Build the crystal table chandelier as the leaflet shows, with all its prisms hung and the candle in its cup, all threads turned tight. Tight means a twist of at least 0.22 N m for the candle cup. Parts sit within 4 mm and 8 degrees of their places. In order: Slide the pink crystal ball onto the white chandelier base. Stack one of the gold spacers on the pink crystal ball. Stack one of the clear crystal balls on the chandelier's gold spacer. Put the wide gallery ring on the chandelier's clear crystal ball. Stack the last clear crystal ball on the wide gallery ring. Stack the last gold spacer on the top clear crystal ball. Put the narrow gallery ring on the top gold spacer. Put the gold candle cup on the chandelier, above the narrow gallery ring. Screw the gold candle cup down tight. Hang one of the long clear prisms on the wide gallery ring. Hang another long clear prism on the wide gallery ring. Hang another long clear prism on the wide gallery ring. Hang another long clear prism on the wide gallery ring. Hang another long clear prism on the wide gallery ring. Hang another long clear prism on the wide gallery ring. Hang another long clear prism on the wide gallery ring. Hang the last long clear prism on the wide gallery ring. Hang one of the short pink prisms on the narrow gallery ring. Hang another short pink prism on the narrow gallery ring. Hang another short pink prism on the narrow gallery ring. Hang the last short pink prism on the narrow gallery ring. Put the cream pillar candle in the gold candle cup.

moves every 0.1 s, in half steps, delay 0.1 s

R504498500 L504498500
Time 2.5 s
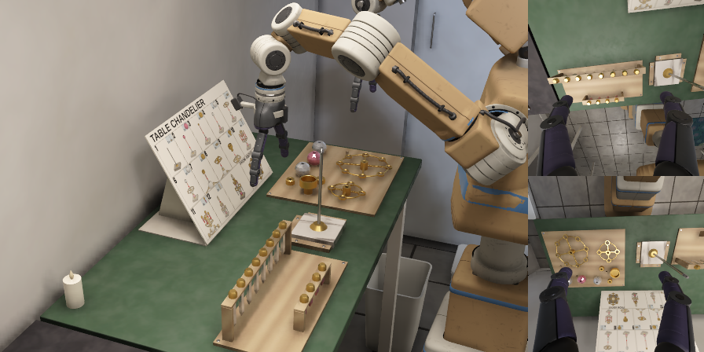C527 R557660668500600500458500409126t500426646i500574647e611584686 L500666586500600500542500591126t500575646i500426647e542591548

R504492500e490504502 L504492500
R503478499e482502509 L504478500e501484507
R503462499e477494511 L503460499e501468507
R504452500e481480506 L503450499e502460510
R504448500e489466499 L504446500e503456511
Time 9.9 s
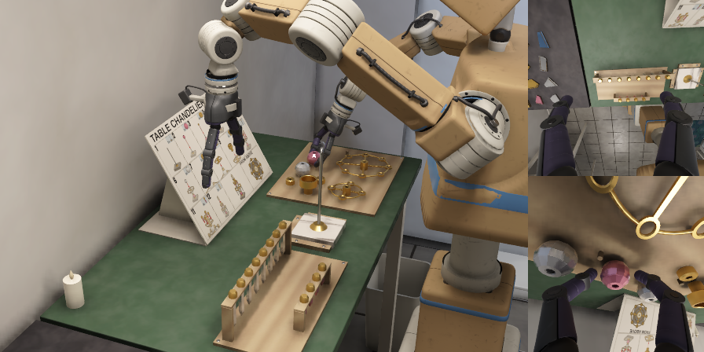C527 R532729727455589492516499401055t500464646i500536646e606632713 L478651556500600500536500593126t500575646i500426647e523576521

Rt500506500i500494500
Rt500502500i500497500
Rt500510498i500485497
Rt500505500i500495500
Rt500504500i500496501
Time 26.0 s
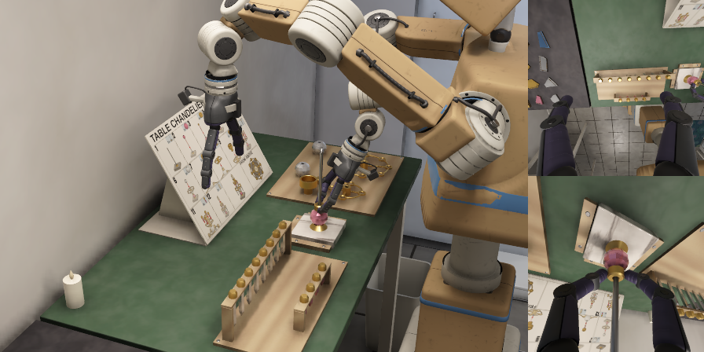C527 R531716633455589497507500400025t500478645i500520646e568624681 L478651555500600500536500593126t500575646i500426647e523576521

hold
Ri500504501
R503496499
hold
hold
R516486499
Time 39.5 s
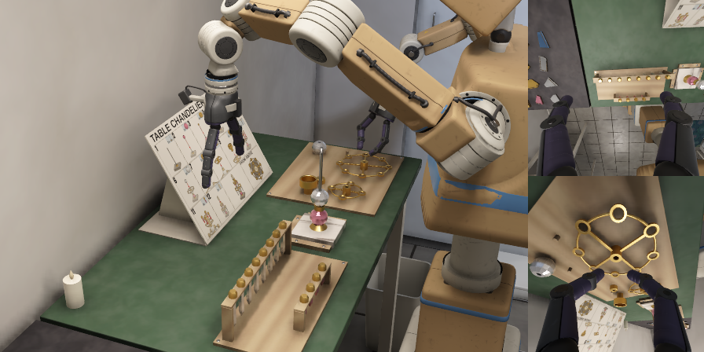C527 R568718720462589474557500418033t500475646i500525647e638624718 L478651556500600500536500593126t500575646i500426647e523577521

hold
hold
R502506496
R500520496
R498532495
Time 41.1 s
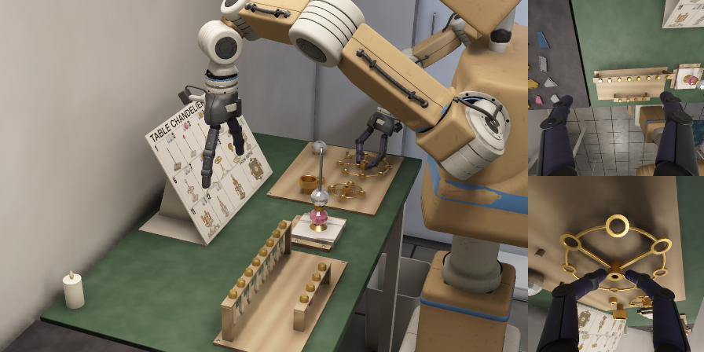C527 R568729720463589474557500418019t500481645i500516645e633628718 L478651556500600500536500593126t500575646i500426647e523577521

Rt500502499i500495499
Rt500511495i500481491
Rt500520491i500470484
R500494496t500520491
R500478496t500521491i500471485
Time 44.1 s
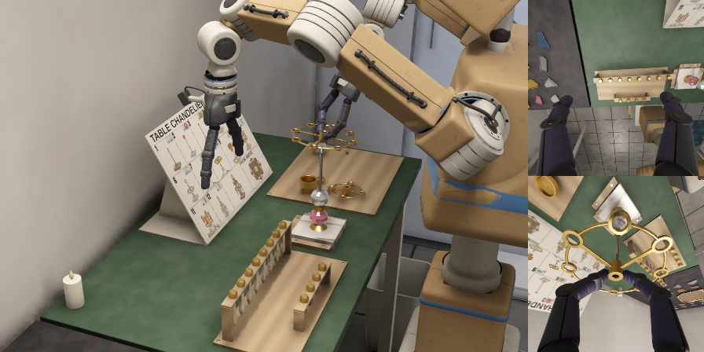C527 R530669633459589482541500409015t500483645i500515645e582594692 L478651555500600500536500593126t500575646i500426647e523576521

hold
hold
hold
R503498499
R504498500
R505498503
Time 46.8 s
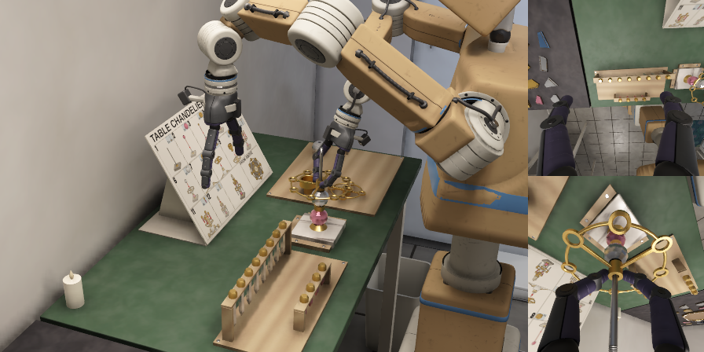C527 R530700633464592483542500409015t500483645i500515645e574614690 L478651555500600500536500593126t500575646i500426647e523576521

Rt500497500i500503500
Rt500495500i500505500
Rt500493501i500507501
Rt500495501i500507501
hold
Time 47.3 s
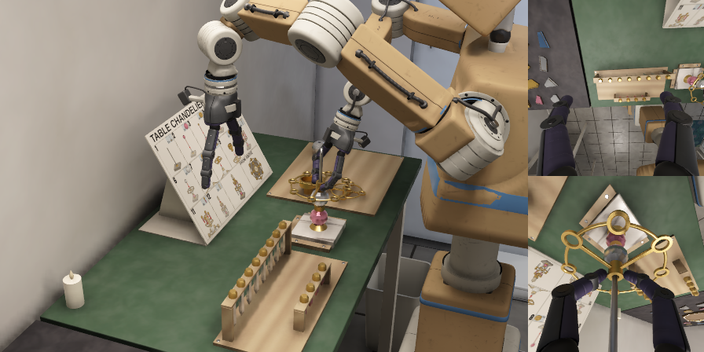C527 R530701633464592483542500409029t500476645i500521646e574614690 L478651555500600500536500593126t500575646i500426647e523576521

hold
hold
R507482504
R516466508
R530456515
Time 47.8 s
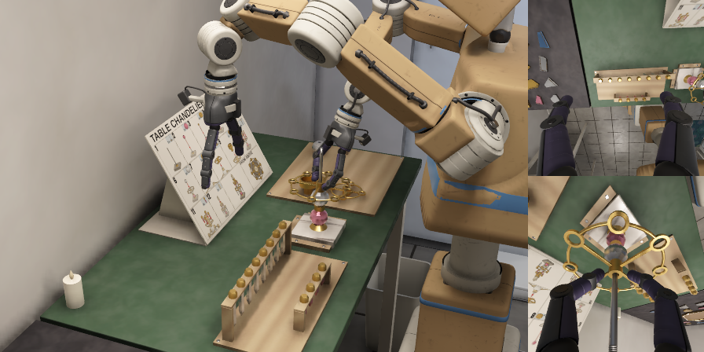C527 R530698633464592483543500409033t500475646i500525646e574613690 L478651555500600500536500593126t500575646i500426647e523576521

R543456526t500493500i500507500
R536472548t500489500i500511500
R522490567500502500500
R509506588
R505512599499502502500e576518557
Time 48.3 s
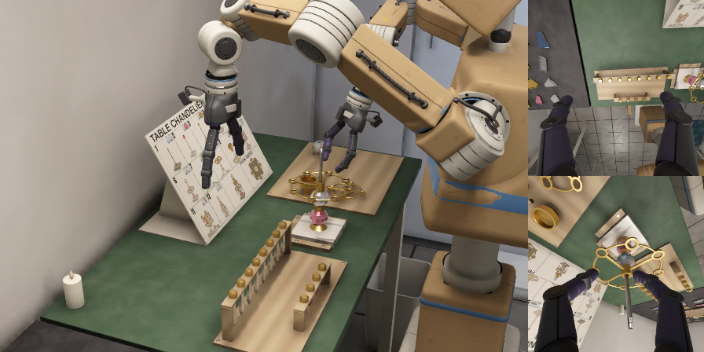C527 R538692645463591483542500409053t500465646i500534646e585609700 L478651555500600500536500593126t500575646i500426647e523576521

R503514605499504502500
R504514603
R504514603502504501500
R502514602501504503500
R500516601
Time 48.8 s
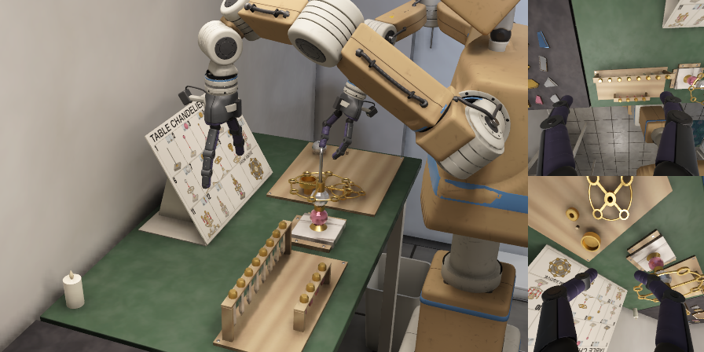C527 R538697676462591484539500408055t500464646i500535646e609615715 L478651556500600500536500593126t500575646i500426647e523576521

R503518600499502502500
R503520600501504503500
R502522598501504503500e520506506
R502526598
R502528598501504503500
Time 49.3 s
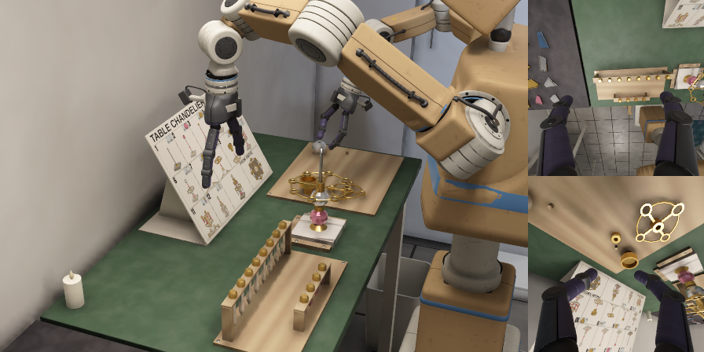C527 R537703704460590483537499407055t500464646i500535646e617618717 L478651556500600500536500593126t500575646i500426647e523576521

R502530598
R500528597501504503500
R502530598
R503532596502504501500
R503528591502504501500
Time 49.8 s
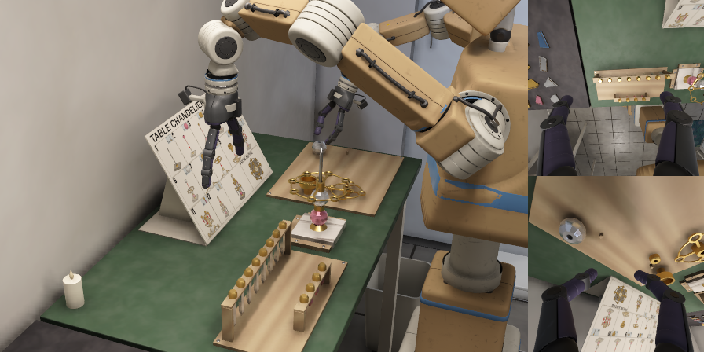C527 R538712728459590484535499406055t500464646i500535646e614623716 L478651556500600500536500593126t500575646i500426647e523576521

R501526586502504501500
R500518565502504501500
R501510541
R503502517
R503496504502502501500
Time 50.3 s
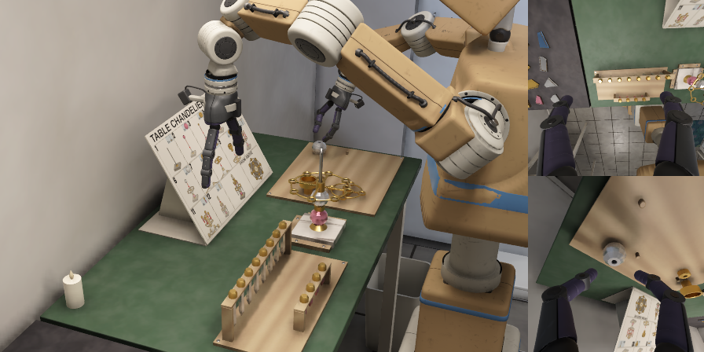C527 R537718746458589484533499406055t500464646i500535646e600632710 L478651556500600500536500593126t500575646i500426647e523576521

hold
hold
hold
R503496495
R503502495
R504514493
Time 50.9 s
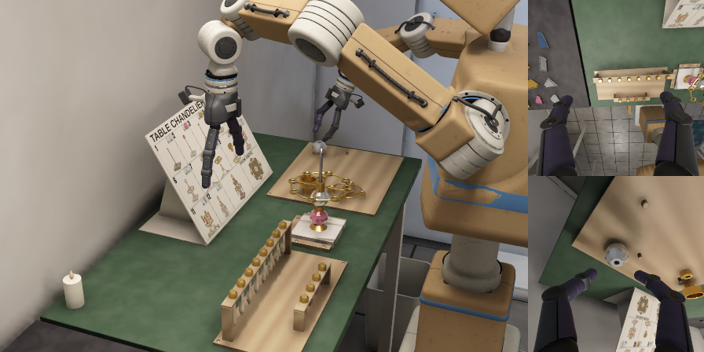C527 R537718746457589485532500405055t500464646i500535646e599633710 L478651556500600500536500593126t500575646i500426647e523576521

R502526492
R500538491
R499540493502500501500
R501530494
R504516493
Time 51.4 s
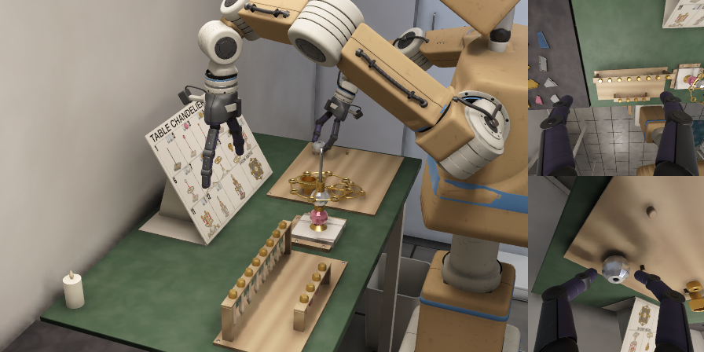C527 R536727746457589485533500405055t500464646i500535646e595641706 L478651556500600500536500593126t500575646i500426647e523576521

hold
hold
hold
Rt500511500i500489500
Rt500506499i500492499
Rt500503500i500497500
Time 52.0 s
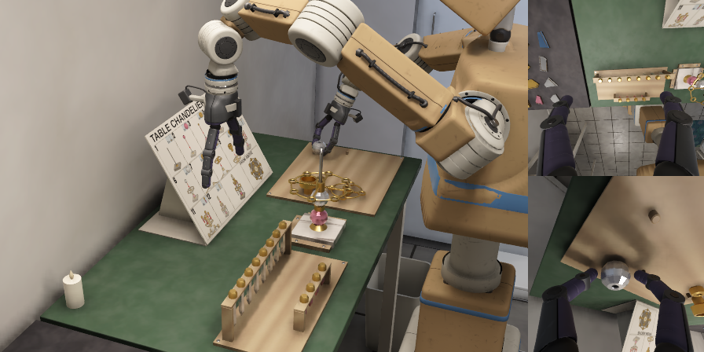C527 R537729746457589485532500405045t500469646i500531646e595645704 L478651556500600500536500593126t500575646i500426647e523576521

Rt500501500i500498500
Rt500512498i500485497
Rt500521494i500472491
Rt500524491i500466486
hold
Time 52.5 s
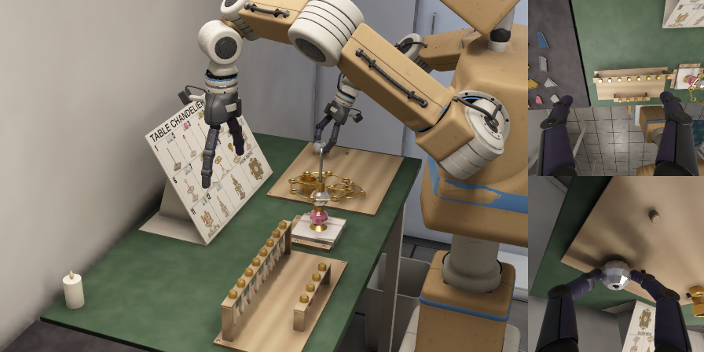C527 R537729746457589485532500405037t500473646i500527646e595645704 L478651556500600500536500593126t500575646i500426647e523576521

R503486495t500523491i500466486
R503470495t500523492
R504454484
R503444463
R502440438
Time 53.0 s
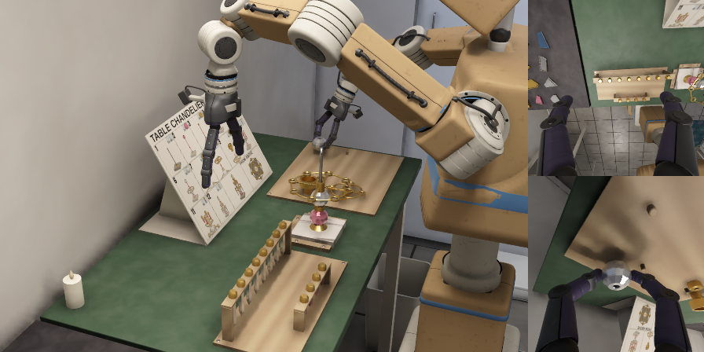C527 R536723744457589486532500405037t500474645i500527646e601634711 L478651556500600500536500593126t500575646i500426647e523576521

R499438414
R496440402e553454520
R496442399
R496444397
R495444401
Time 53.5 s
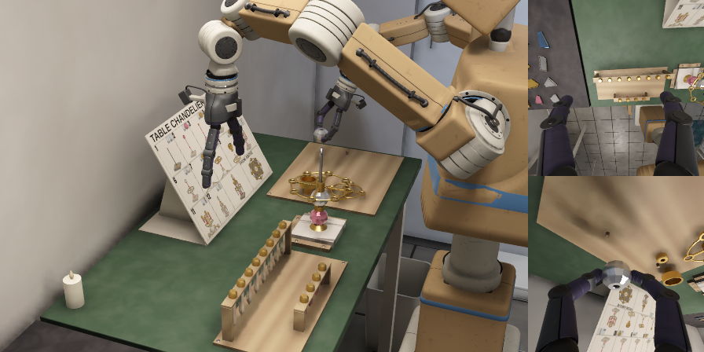C527 R536708722457589487532501405037t500474645i500527646e616623717 L478651556500600500536500593126t500575646i500426647e523576521

R495444401
R496446399
R496446399
R495448401
R496450399e468476493
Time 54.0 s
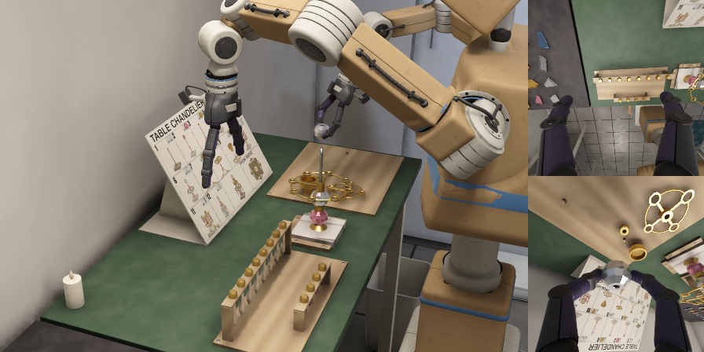C527 R534694697457589486532501405037t500474645i500527646e616618717 L478651556500600500536500593126t500575646i500426647e523576521

R496450399e457470487
R496450399e450470483
R496450399e444468478
R495452401e437464470
R496452399
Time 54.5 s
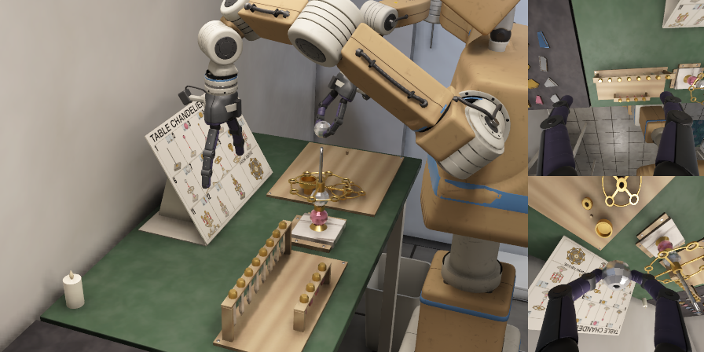C527 R533683673457589486532501405037t500474645i500527646e607611713 L478651556500600500536500593126t500575646i500426647e523576521

R496452399
R496452397
R496458402
R496464403
R499478419
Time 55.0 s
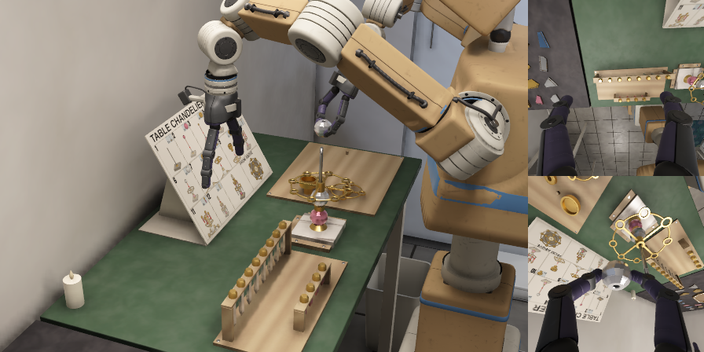C527 R531670644457589486532501405037t500474645i500527646e585598697 L478651555500600500536500593126t500575646i500426647e523576521

R500494439e462484456
R500504464
hold
hold
hold
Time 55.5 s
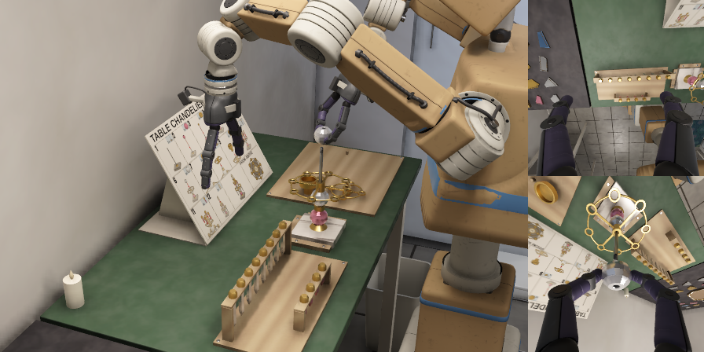C527 R531669633457589486532500405037t500474645i500527646e580596691 L478651555500600500536500593126t500575646i500426647e523576521

hold
R500506500
R497514501
R499516502
R502516501
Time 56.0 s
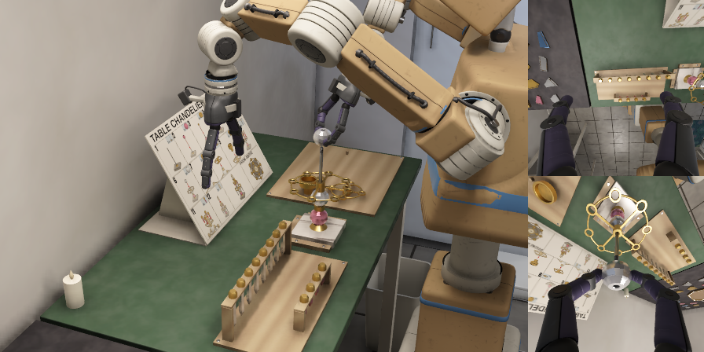C527 R530672633457589486532500405037t500474645i500527646e579598691 L478651555500600500536500593126t500575646i500426647e523576521

R503528499
R503540499t500522493i500467487
R503552499
R504564500
R504564500
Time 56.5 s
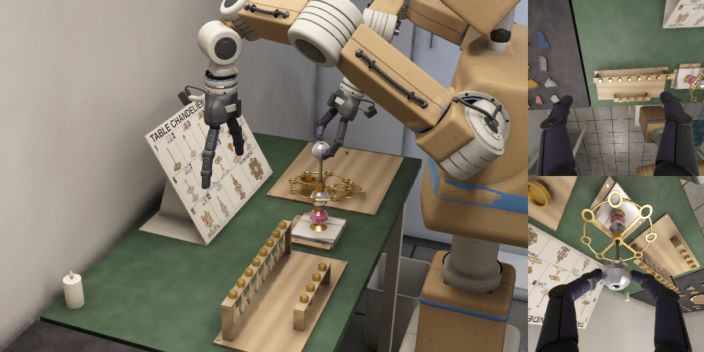C527 R530683633457589486532500405037t500474646i500527646e576607691 L478651555500600500536500593126t500575646i500426647e523576521

R503556499t500521493i500469488
R504540500t500520493
R504526500t500515495i500477492
Rt500505499i500492498
R503500499t500499500i500501500
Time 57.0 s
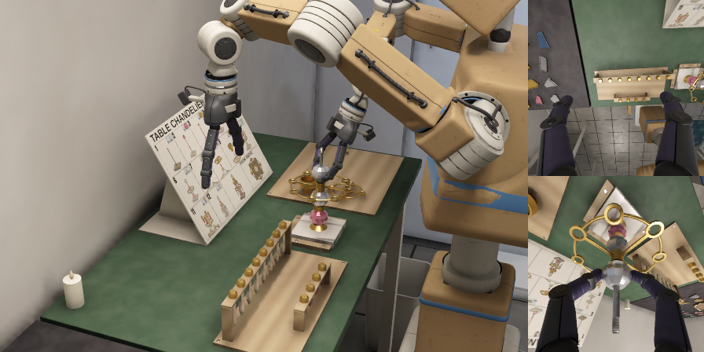C527 R530695633457589486532500405037t500473646i500527646e575615692 L478651555500600500536500593126t500575646i500426647e523576521

Rt500497500i500503500
Rt500495500i500504500
Rt500492500i500508500
Ri500506500
hold
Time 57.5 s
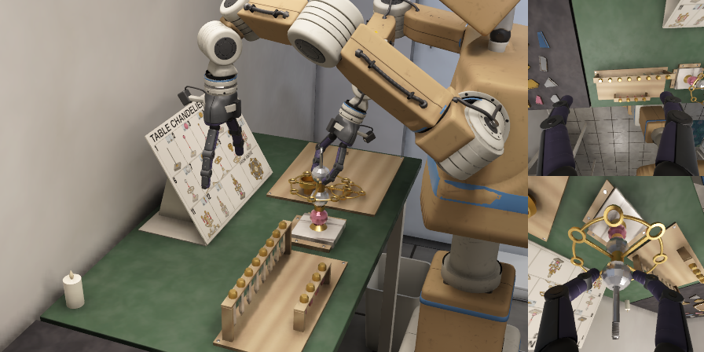C527 R530695633457589486532500405051t500466646i500534646e575615692 L478651555500600500536500593126t500575646i500426647e523576521

Rt500499500i500501500
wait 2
R513488505e506488505
R527478509e515478514
R541468521
R549468536500504500500t500505500i500495500
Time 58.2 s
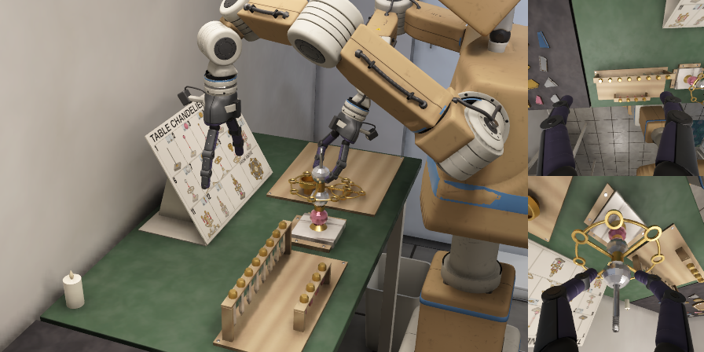C527 R533692635457589485532500405055t500464646i500536646e578611694 L478651555500600500536500593126t500575646i500426647e523576521

R545486557500508500500
R532508575500512500500t500505500
R524524589500514500500t500505500i500496500
R520532593501516498500i500496500
R514536595501516498500t500502500i500497500
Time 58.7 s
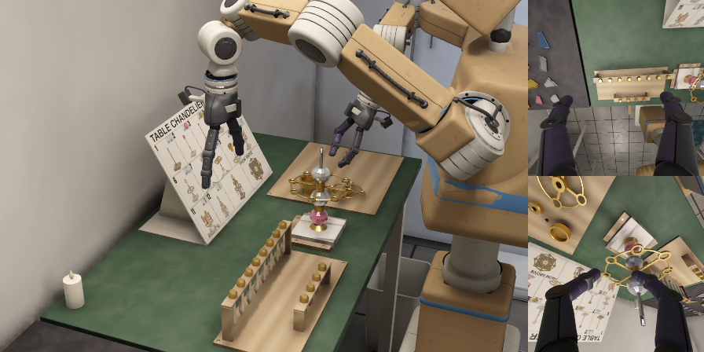C527 R541692651456589489525500403045t500470646i500531646e591613706 L478651555500600500536500593126t500575646i500426647e523576521

R507538591500516500500t500509498i500486497e573528537
R499544589500516500500t500504499i500495499
R490548585502514501500t500510498i500487497
R483550581502514501500t500496501i500506502
R480550579501514503500
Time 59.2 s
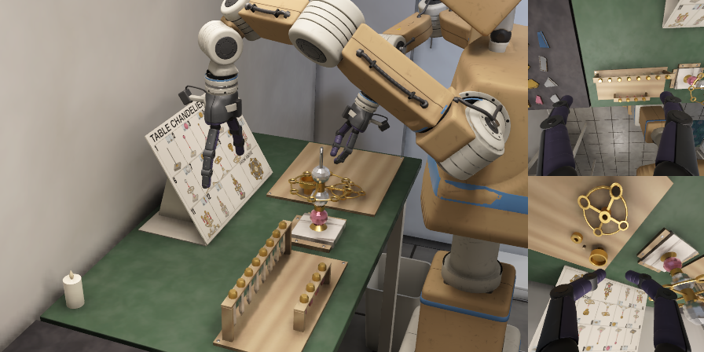C527 R542704676456589495511500401026t500478645i500521644e610622715 L478651556500600500536500593126t500575646i500426647e523576521

R480550575501514503500i500508502
R481546569500512500500t500497501
R484532548500508500500
R488520532502506501500
R495508513502504501500
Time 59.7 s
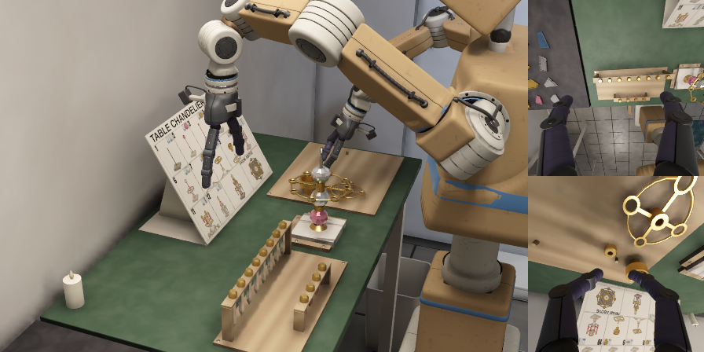C527 R536718696455589500500500400038t500472646i500527646e613629716 L478651556500600500536500593126t500575646i500426647e523576521

hold
hold
hold
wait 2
R500496496
R500494496
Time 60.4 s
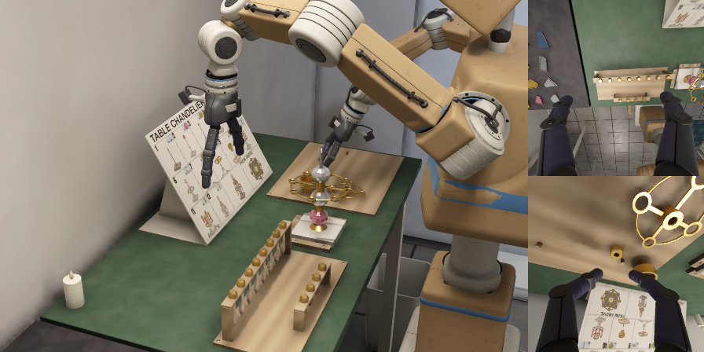C527 R536718697455589501498500400038t500472646i500527646e613629716 L478651556500600500536500593126t500575646i500426647e523576521

hold
hold
hold
R501510498
R499526497
R499542497
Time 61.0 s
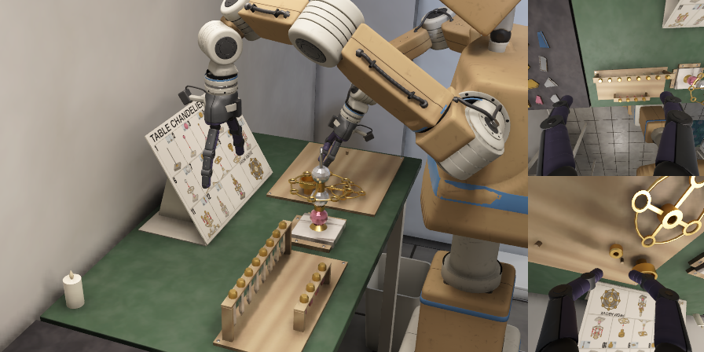C527 R535719697455589501498500400038t500472646i500527646e612630715 L478651556500600500536500593126t500575646i500426647e523576521

R500548496
R502540496e484520492
R502528496e488512494
R501512498
hold
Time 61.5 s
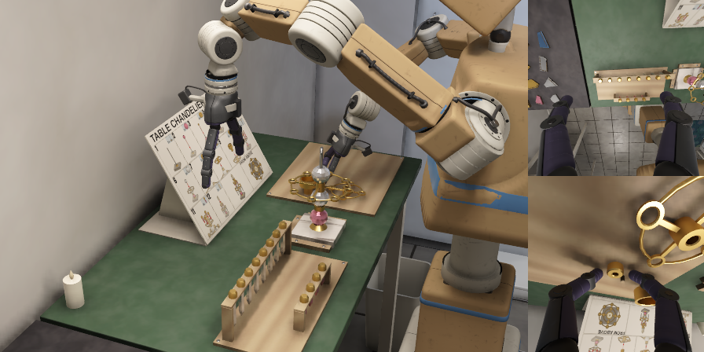C527 R535731697455589501498500400038t500472646i500527646e609635714 L478651556500600500536500593126t500575646i500426647e523576521

hold
Rt500506500i500495500
Rt500504499i500496499
Rt500510497i500487496
Rt500513496i500482494
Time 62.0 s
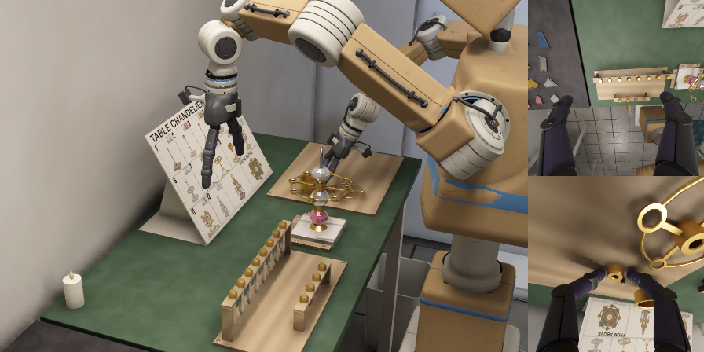C527 R535731697455589501498500400026t500478645i500521645e609635714 L478651556500600500536500593126t500575646i500426647e523576521

Rt500513496i500481494
Rt500511496
R502494496t500513496i500482494
R501480498t500514495i500481493
R504462497i500480492
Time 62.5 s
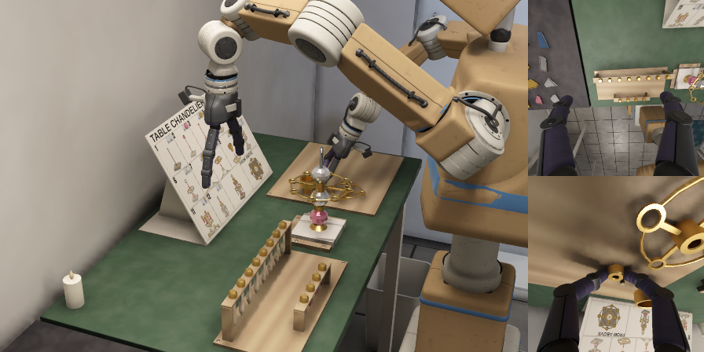C527 R535730697455589501498500400020t500481645i500518645e610635714 L478651556500600500536500593126t500575646i500426647e523576521

R518442487t500515494i500478491
R533430474
R533424456500498500500t500517494i500476490
R525424439t500519492i500473487
R511426422500496500500t500521491i500470485e471464496
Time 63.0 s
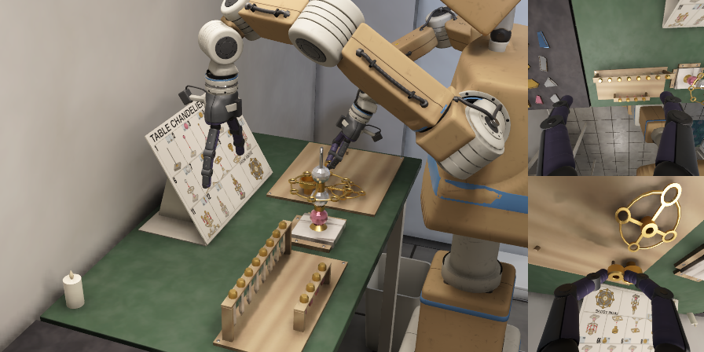C527 R542712689454589501499500400019t500482645i500518645e615627716 L478651556500600500536500593126t500575646i500426647e523576521

R497428413
R495428410501496498500
R494428411
R494428411498496499500
R495426410
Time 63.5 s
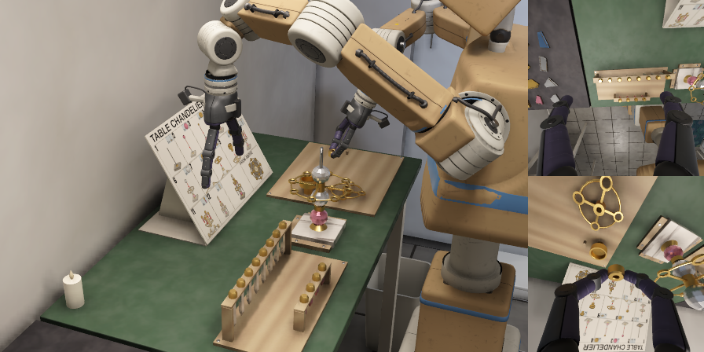C527 R540696669454589500502500400019t500482645i500518645e603618712 L478651556500600500536500593126t500575646i500426647e523577521

R496428411501496498500e423420440
R495430412501496498500e433406430
R495428412e446402421
R493430413500496500500e460410419
R484446422e468442430
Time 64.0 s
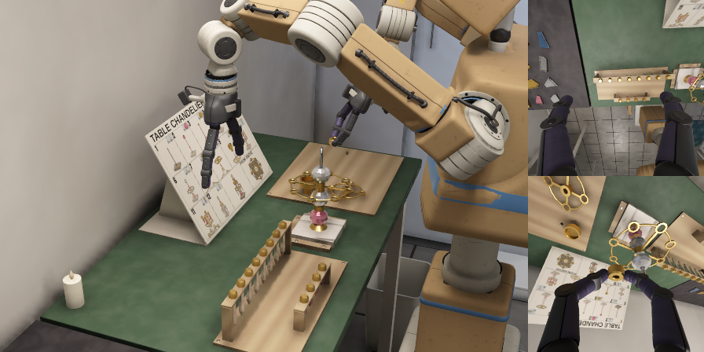C527 R538675643454589498505501400019t500482645i500518645e583592691 L478651555500600500536500593126t500575646i500426647e523576521

R471462434498498499500e471470442
R465482455498498499500
R465496476
R480502490
hold
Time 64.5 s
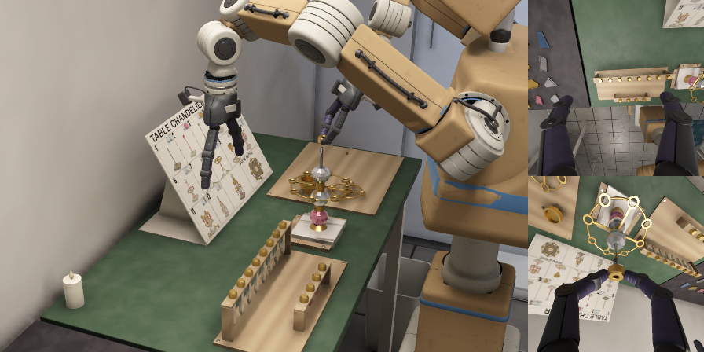C527 R530671633455589497507500400019t500482645i500518645e577588681 L478652555500600500536500593126t500575646i500426647e523576521

hold
hold
hold
hold
R504498502
hold
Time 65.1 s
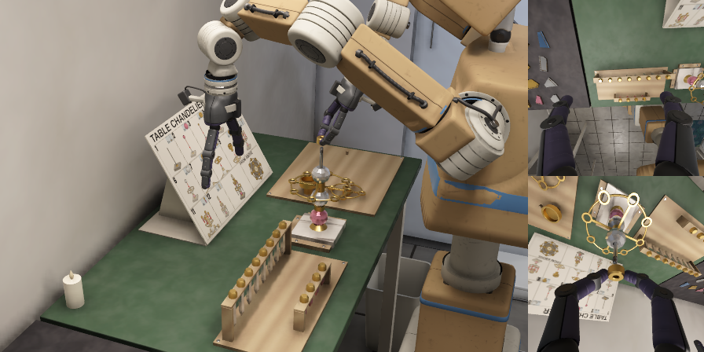C527 R530671633455589497507500400019t500482645i500518645e577588681 L478651555500600500536500593126t500575646i500426647e523576521

hold
R504498500
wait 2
R502506501
R502512501
R502514501
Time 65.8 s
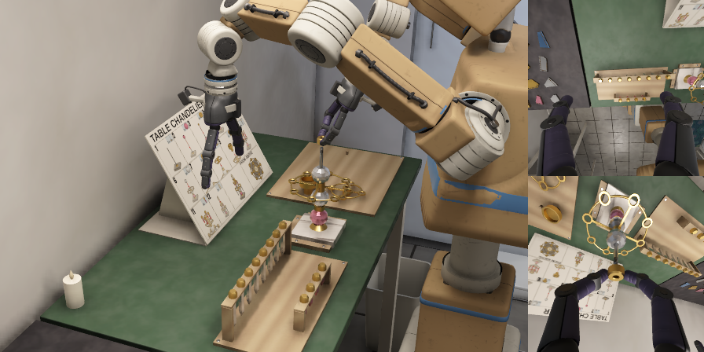C527 R531672633455589497507500400019t500482645i500518645e577589681 L478651555500600500536500593126t500575646i500426647e523576521

R502516501
R503526499
R503534499
R504542500
R504544502
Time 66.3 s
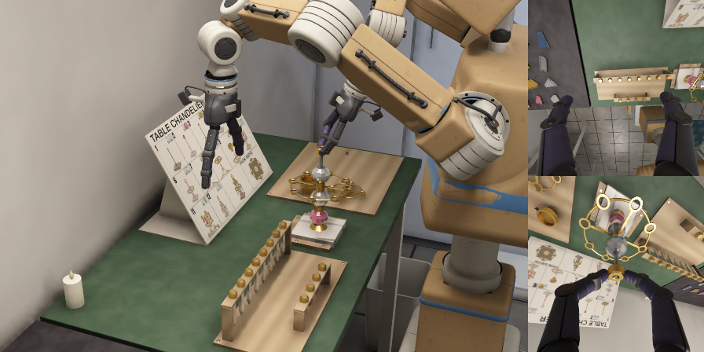C527 R530679633455589497507500400019t500482645i500518645e574594681 L478651555500600500536500593126t500575646i500426647e523576521

R504534500
R504522500t500516494i500476490
R503508499t500505498i500491497
Rt500499500i500501500
Rt500497500i500503500
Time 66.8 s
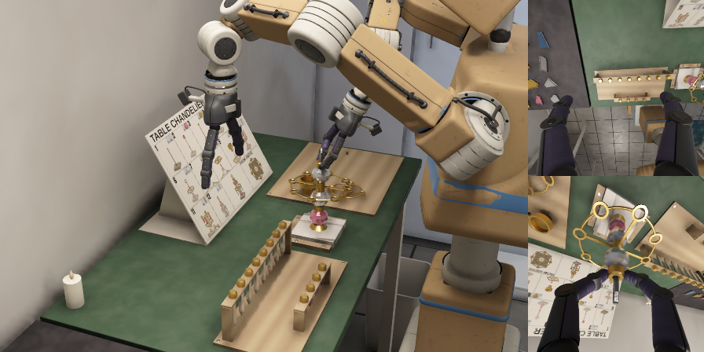C527 R530687633455589497507500400021t500481645i500518645e571600681 L478651555500600500536500593126t500575646i500426647e523576521

Rt500496500i500505500
Rt500493500i500507500
Ri500506501
Rt500496501
hold
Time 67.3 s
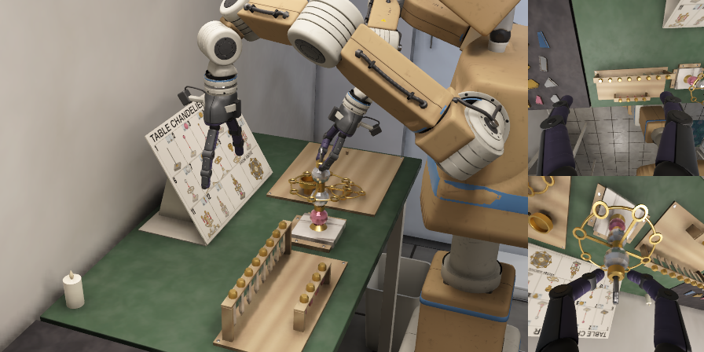C527 R530687633455589497507500400037t500473646i500526646e571600681 L478651555500600500536500593126t500575646i500426647e523576521

hold
R515486501
R529476504
R546470512500498500500
R554476526500494500500t500501499
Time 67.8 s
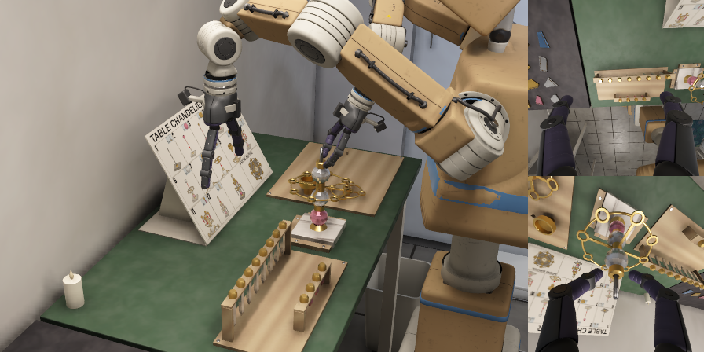C527 R535683634455589497507500400038t500472646i500527646e574596683 L478651555500600500536500593126t500575646i500426647e523576521

R548500547500490500500t500505499i500494499e545504561
R535526567500486500500t500501500i500500501
R530546583501482498500t500506499i500492498
R527556588501480498500t500499501i500501501
R526562585500482500500
